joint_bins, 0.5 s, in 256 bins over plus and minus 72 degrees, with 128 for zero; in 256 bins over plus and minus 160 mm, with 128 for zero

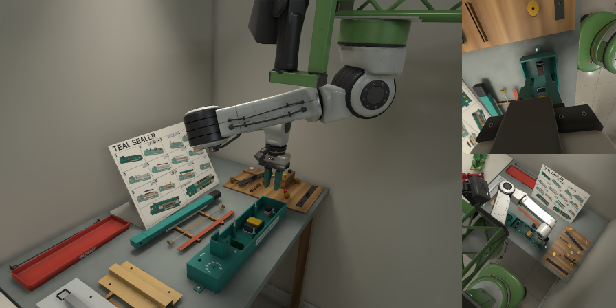R joints -39 76 111 128 -66 -83 -3, 582 -125 123, 0 0 -100, -100 0 0, 27. Torso joints 482. Base. Camera 208 762 617, 49 -79 -37, -84 -54 3

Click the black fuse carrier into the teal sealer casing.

159 121 112 109 125 122 109 73 128 128 128 128
